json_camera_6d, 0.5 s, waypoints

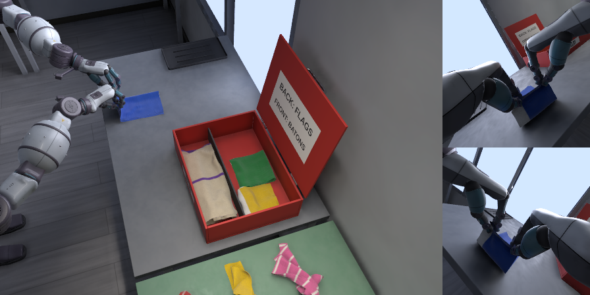R -438 -185 1629, 31 24 92, 66 -75 -2, 0, tips 21 46 154, 30 61 154, 6 61 154. L -465 -256 1686, 48 64 61, -87 26 41, 0, tips 22 -46 154, 30 -65 156, 6 -60 154. Base. Camera 1254, 0 -63 -78
{"right": {"position": [-0.438, -0.185, 1.629], "rotation": [-0.688, -0.614, 0.388, 0.658, -0.752, -0.023], "gripper": 0.000, "thumb": [0.021, 0.046, 0.154], "index": [0.030, 0.061, 0.154], "middle": [0.006, 0.061, 0.154]}, "left": {"position": [-0.465, -0.256, 1.686], "rotation": [-0.101, 0.725, -0.681, -0.873, 0.264, 0.410], "gripper": 0.000, "thumb": [0.022, -0.046, 0.154], "index": [0.030, -0.065, 0.156], "middle": [0.006, -0.060, 0.154]}, "base": [0.000, 0.000, 0.000]}

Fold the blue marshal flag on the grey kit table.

{"right": {"position": [-0.357, -0.202, 1.653], "rotation": [-0.677, -0.651, 0.342, 0.731, -0.647, 0.215], "gripper": 0.000, "thumb": [0.022, 0.062, 0.150], "index": [0.029, 0.054, 0.151], "middle": [0.006, 0.058, 0.152]}, "left": {"position": [-0.385, -0.273, 1.710], "rotation": [-0.092, 0.684, -0.723, -0.973, 0.092, 0.211], "gripper": 0.000, "thumb": [0.023, -0.058, 0.150], "index": [0.029, -0.057, 0.153], "middle": [0.006, -0.058, 0.153]}, "base": [0.000, 0.000, 0.000]}
